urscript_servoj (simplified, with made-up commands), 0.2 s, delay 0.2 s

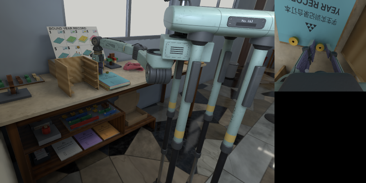R joints 78 93 -86 59 90 -95 -167, 660 -495 63, 0 0 -100, 53 85 0, 32. Torso joints 619. Base. Camera 300 802 521, 3 -91 -42, -100 -6 6
servoj([1.3664, 1.6170, -1.4951, 1.0329, 1.5709, -1.6619, -2.9179])
rq_move(186)
set_torso([0.619])
set_base([0.000, 0.000, 0.0000])

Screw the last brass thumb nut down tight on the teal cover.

servoj([1.3668, 1.6168, -1.4948, 1.0337, 1.5702, -1.6615, -2.9191])
rq_move(232)
